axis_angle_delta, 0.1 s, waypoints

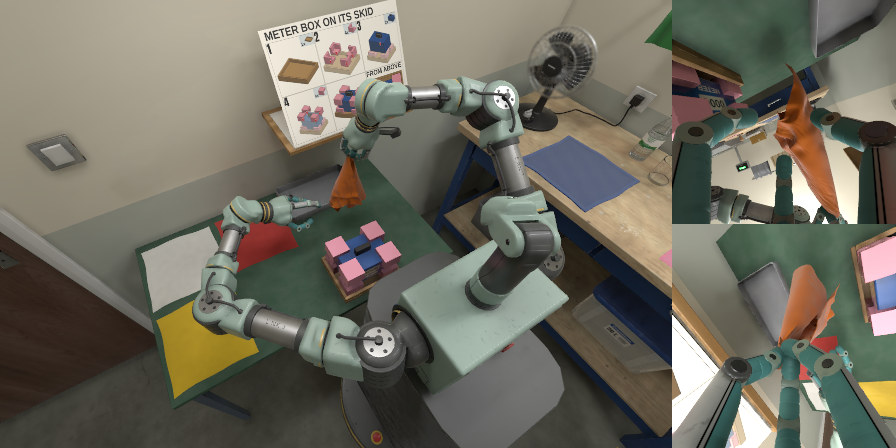R 538 -25 373, 38 -2 -93, -52 82 -23, 0, tips 0 -4 147, 11 -1 149, 5 5 141. L 553 120 185, -1 -88 -47, 100 1 -4, 59, tips 0 38 147, 32 -19 147, -33 -19 147. Base. Camera -51 368 993, 51 -29 -81, -50 -87 0

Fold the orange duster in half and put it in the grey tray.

right position: -0.1 0.0 0.1; rotation: 0.41 0.13 -0.90 10.4; gripper: 4.1; thumb: 0.0 2.8 -2.0; index: -4.0 -1.6 -3.4; middle: 1.9 -1.9 -2.0
left position: 0.0 -0.1 0.0; rotation: 1.00 0.00 -0.04 0.8; gripper: 6.0; thumb: 0.0 0.0 0.0; index: 0.1 0.0 0.0; middle: 0.0 0.0 0.0
base: 0.0 0.0 0.0
